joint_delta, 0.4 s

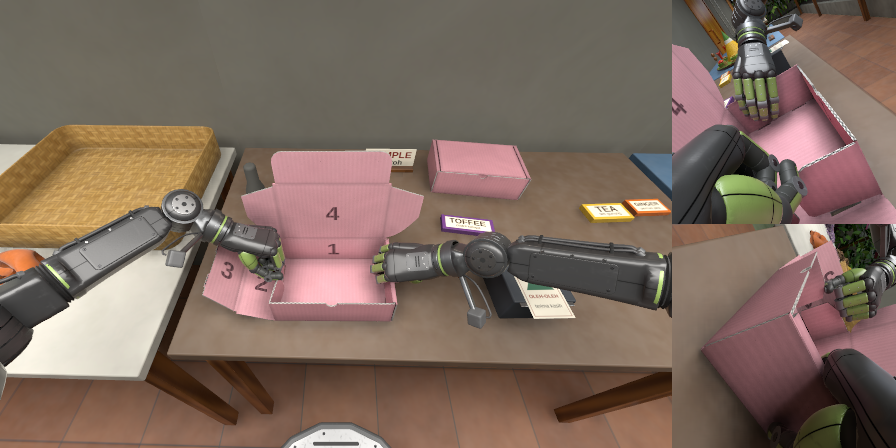R joints 70 54 -103 106 98 -18 -67, 447 -117 24, 41 16 -90, -7 99 14, 3, tips 17 44 121, 23 62 125, 4 62 125, -12 63 121, -27 64 110. L joints 50 46 -64 85 117 -64 -67, 433 126 49, -16 -29 -95, -3 96 -28, 0, tips 34 -65 102, 20 -42 64, 6 -40 64, -10 -38 59, -22 -37 54. Torso joints 428. Base. Head 0 49. Camera 100 0 594, 66 0 -75, 0 -100 0

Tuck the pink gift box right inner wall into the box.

R411534547541250601596497t501525487i497481493m500490495r501495499l502496499 L499497496496496498502500t500503502i500500500m500500500r500500500l501500500 B500500500
